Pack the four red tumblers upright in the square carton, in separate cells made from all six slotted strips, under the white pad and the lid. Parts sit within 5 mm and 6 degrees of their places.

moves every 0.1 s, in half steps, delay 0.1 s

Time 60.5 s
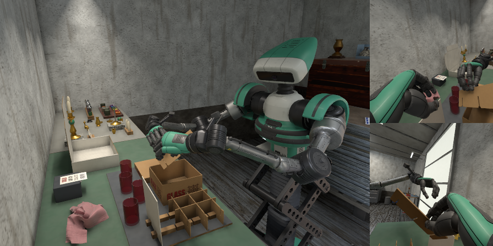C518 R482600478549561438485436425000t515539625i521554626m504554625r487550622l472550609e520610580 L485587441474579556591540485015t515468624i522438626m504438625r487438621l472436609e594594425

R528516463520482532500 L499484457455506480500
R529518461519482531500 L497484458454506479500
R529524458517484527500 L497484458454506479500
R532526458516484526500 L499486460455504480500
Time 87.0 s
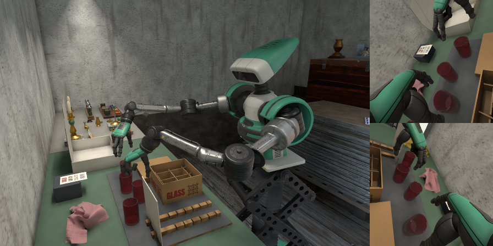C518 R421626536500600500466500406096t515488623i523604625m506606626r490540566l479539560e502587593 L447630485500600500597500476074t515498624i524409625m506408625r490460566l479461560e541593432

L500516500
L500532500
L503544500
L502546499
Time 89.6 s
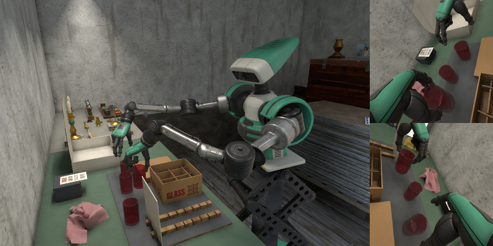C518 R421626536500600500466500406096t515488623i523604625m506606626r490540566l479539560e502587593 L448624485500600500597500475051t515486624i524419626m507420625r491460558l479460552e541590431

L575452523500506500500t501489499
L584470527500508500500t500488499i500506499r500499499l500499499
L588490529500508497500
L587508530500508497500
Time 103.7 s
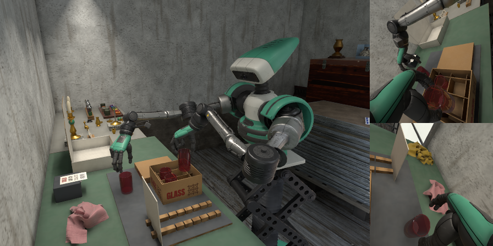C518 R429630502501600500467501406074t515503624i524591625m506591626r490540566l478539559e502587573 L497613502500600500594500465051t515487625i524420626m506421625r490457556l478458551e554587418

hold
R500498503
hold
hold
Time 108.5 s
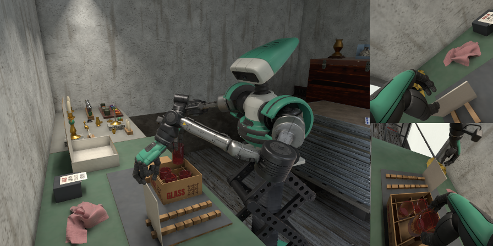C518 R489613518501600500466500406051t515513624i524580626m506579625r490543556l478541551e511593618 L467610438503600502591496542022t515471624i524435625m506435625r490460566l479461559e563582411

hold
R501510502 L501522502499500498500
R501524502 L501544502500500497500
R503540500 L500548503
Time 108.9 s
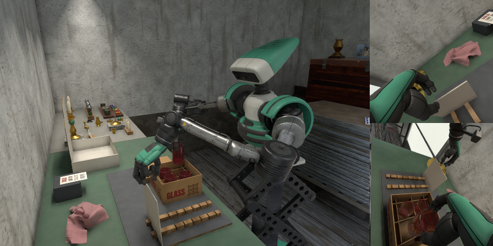C518 R489614517502600500466500406051t515513624i524580626m506579625r490543556l478541551e512593618 L467612438504600501591496542022t515472624i524435625m506435625r490460566l479461559e563583411

R502550499498500501500 L500536500t500498500i500501500m500502500
R503556500 L500520500t500496500i500503500m500504500
R501558502 Lt500496500
R501560502 Lt500496500i500503500m500504500
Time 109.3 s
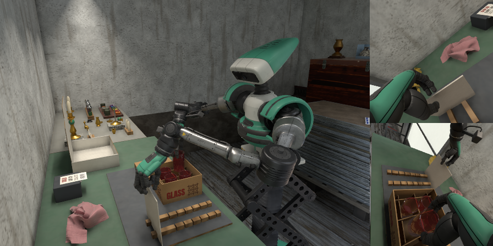C518 R490624517501600499466500406051t515513624i524580626m506579625r490543556l478541551e514597620 L467620439505600502591495542019t515470624i524436625m506436625r490460566l479461559e564586411

R500558500 Lt500496500i500504500m500504500
R500552500 Lt500496500m500504500
R500542500 Lt500496500i500504500m500504500
R500528500 Lt500496500i500504500m500504500
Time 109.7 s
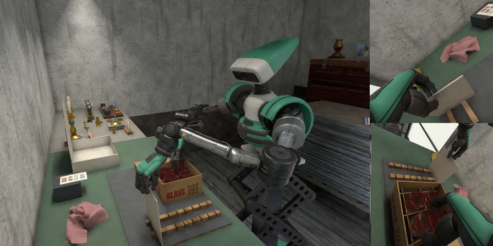C518 R490637517502600499466500406051t515513624i524580626m506579625r490543556l478541551e517602622 L467620439505600502591495542009t515465624i524441625m506442625r490460566l479461559e564586412

R503518500t500508500i500496500m500496500 Lt500496500i500504500m500504500
R501508502t500503500i500499500m500499500 L502488499t500496500i500504500m500504500
R500502500t500499500i500501500m500501500 L503474500i500504500m500502500
Rt500499500m500501500 L501460502502498499500t500501500i500505500m500499500
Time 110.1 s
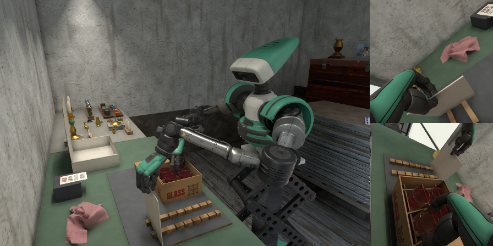C518 R490641517501600499466499406052t515513624i524580626m506580625r490543556l478541551e518604622 L467619439505600502591495542001t515461625i524445625m506445626r490460566l479461559e564585411

R500498500t500498500i500502500m500502500 L501452504507496495500t500495498i499501499m500502498
R500484500t500498500i500503500m500503500 L505454507517486493500t501487496i499503498m500506497r500500498l500499498
R500466500t500498500 L510458510529474489500t502481493i498504497m500509496r500500497
R502444499t500493500i500507500m500507500r500499502l500499502 L513466515537468486500t502482493i498507497r500500497l501500497
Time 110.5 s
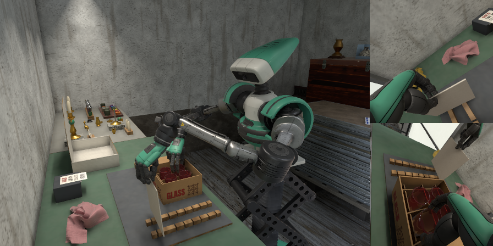C518 R490640518501600499466499406057t515511624i524582626m506582625r490543556l478541551e518603622 L468610440507599508588490546000t515460624i524446625m506446625r490460566l479461559e561583412

R498432501t500492500i500508500m500508500r500498506l500499503 L514470517540466484500i498508497m499508496r500500497l501500498
R479448512503502500500r500499505e487472499 L516474516540466484500t501484494r500500497l501500498e492490503
R457476525506502498500t500499500i500501500m500502500r500499503l501499505 L514476517540466487500r500500497l500500498
R435486540509502496500t500495500i500505500m500505500r500498504 L515480519541466486500r500500497l500500498
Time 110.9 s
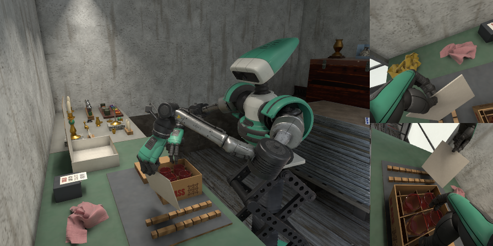C518 R488629518501600500465500406072t515503624i524590626m506590625r490541560l478540554e515599621 L471603444512592538572466560000t516459624i523445625m507446625r490460562l479460556e559581414

R419486549509504496500t500490500i500510500m500510500l500500503 L518486522542466483500
R412490552511504495500t500488500i499508500m500512500r500499503l500500502 L522494524540466484500r500499497l500499498
R412500552511504495500i500507500m500508500 L523502526539468485500
R415512549510504498500r500501501 L525510529537470486500
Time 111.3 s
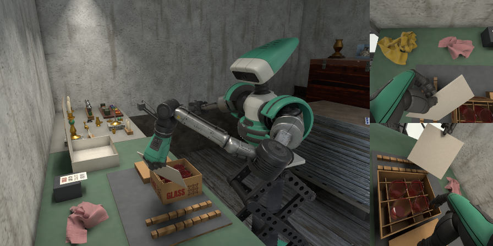C518 R472626529505600507463508407091t515494624i524599626m506600625r490539564l478540558e514595621 L475599450508575566551440562000t516459624i523445625m506446625r491460559l479460553e560583413

R418526547510504498500r500501501l501500501 L526520531535470488500r499499499l500499499
R423540547510504498500i500501500 L528530534534472489500
R424550545510502498500 L531538537532474487500
R424556545510502498500 L533550543532474487500r500499499l500499499
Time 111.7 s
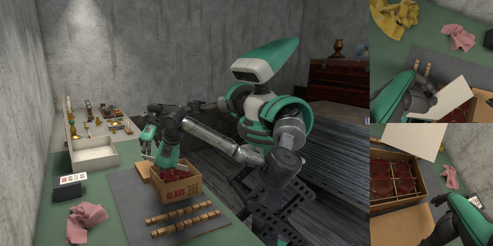C518 R454631539508599514461516409096t515491624i524603625m506603625r490540566l479539559e511594617 L480603457497554584531421552000t516459624i523445625m506446625r490459557l478459552e567588410

R428558543510504498500 L535560546534474489500
R439550535509504499500 L539568549534472489500
R457536525507502500500 L542574553535470488500
R476518514 L544576557537470486500e565504489
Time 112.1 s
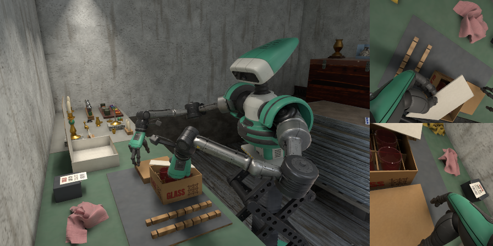C518 R439643549512597521460524412096t515490624i524603625m506603625r490540566l479540559e508596610 L487614467483533593513408536000t516459624i523445625m506446625r490458556l478458551e579593407

L543574555535472488500
L536562545529476489500
L527546535521482492500
L514526520512490496500
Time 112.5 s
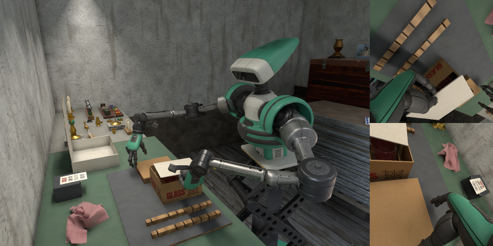C518 R436646551511597522460525412096t515490624i524603625m506603625r490540566l479540559e508596608 L495628479466512593499401513000t516459624i523445625m506446625r490458556l478458551e591594406

hold
hold
hold
L501502502497498500500
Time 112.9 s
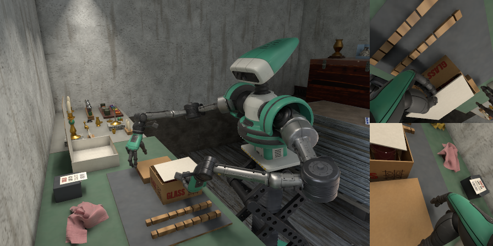C518 R436646551511597523460525412096t515490624i524603625m506603625r490540566l479540559e508596608 L497632481461508592496400507000t516459624i523445625m506446625r490458556l478458551e593595405

L501508504496494501500
L501512504498496497500
L501516502503498493500
L500510500502496496500
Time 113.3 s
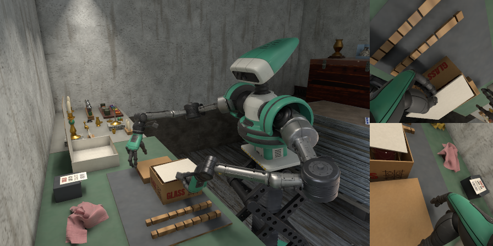C518 R436646551511597523459525412096t515490624i524603625m506603625r490540566l479540559e508596608 L497633481459510591496400509000t516459624i523445625m506446625r490458556l478458551e593595406

L502504499499494498500
L503500500500494500500
L501500502500494500500
L500502500498496504500
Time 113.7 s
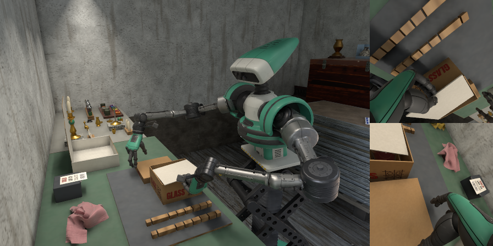C518 R436646551511597523459525412096t515490624i524603625m506603625r490540566l479540559e508596608 L497635481456510589493401508000t516459624i523445625m506446625r490458556l478458551e593595406

L500506500497500507500
L500508500499502508500
L500508500499500508500
L502506499499500508500
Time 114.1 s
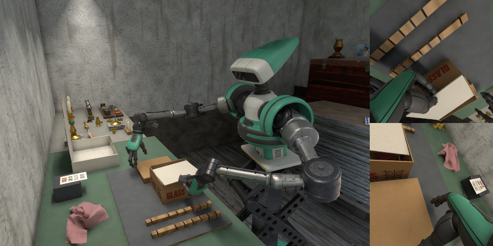C518 R436646551511597523459525412096t515490624i524603625m506603625r490540566l479540559e508596608 L497636482455509589497400509000t516459624i523445625m506446625r490458556l478458551e594595405

L502504499497500507500t500488496i499506498m499506498r500499500
Lt500496499i500502499m500502499r500499500
Lt500501500i500499500m500499500r500501500
L500500500t500501500r500501500
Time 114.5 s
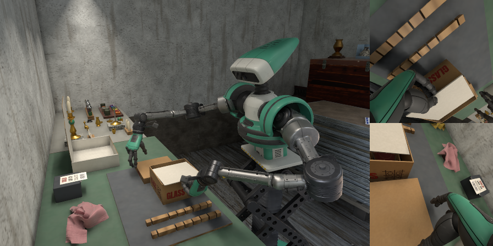C518 R436646551511597523459525412096t515490624i524603625m506603625r490540566l479540559e508596608 L497637481455508589501401510000t515460625i523445625m506446625r490457556l478458551e595594405

Lt500501500i500498500m500498500
Lt500502500i500498500m500497500
Lt500506500i500494500m500494500r500500501l500501501
Lr500502503
Lr500501506l501502505
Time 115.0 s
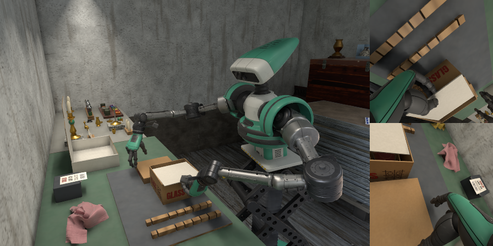C518 R436646551511597523459525412096t515490624i524603625m506603625r490540566l479540559e508596608 L497637481455508589501401510006t515463625i523441625m506442625r490458556l478458551e595594405

Li501500500l500501503
Lt500502500i500499500m500498500r500500503l501501506
L503498493497502495500t500508500i500494500m500493500r500500502
L507494485492504489500t500511500i500489500m500489500r500500502l501501504
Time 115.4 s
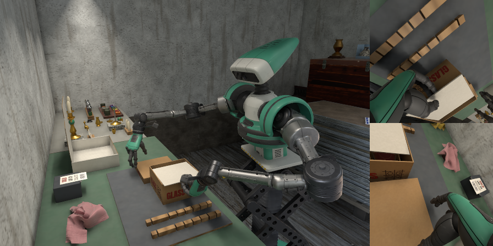C518 R436646551511597523459525412096t515490624i524603625m506603625r490540566l479540559e508596608 L497637481455509589501401510015t515468625i524438625m506438625r490459562l479460557e595594405

L509486482483506483500i500491500r500500502
L507478483475506478500r500500502
L503470493468504478500t500502500r500500502
L498464504465500481500
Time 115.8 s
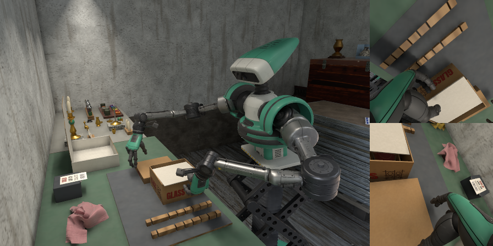C518 R436646551511597523459525412096t515490624i524603625m506603625r490540566l479540559e508596608 L499634477461527588489404525035t515478625i524428625m506428625r490460565l479461559e593593405

L492466513471498486500
L489476522480500492500
L489488527489500495500
L489496527496500498500
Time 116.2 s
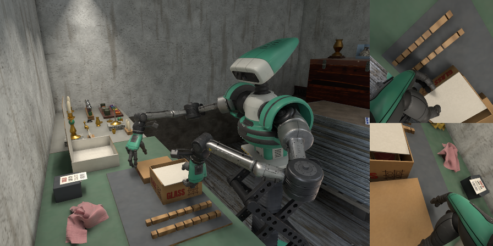C518 R436646551511597523459525412096t515490624i524603625m506603625r490540566l479540559e508596608 L497629480464547581481412543036t515478625i524428625m506427625r490460566l479461560e582595407

L490500521
L491500516
L496498508
hold
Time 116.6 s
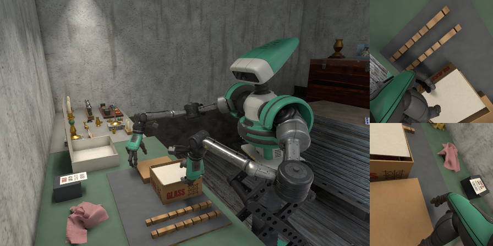C518 R436646551511597523459525412096t515490624i524603625m506603625r490540566l479540559e508596608 L495629484464548580480412543036t515478625i524428625m506428625r490460566l479461560e576598410

hold
hold
L499500506
L495500511
L493500515
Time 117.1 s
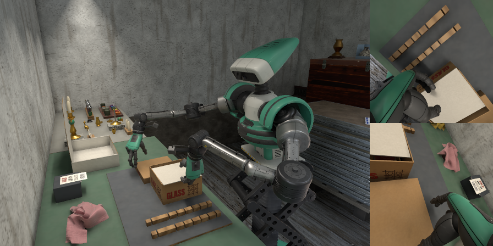C518 R436646551511597523459525412096t515490624i524603625m506603625r490540566l479540559e508596608 L495629485464548580480412543036t515478625i524428625m506428625r490460566l479461560e576598410

L493500517
L493500517
L494498512
L497498507
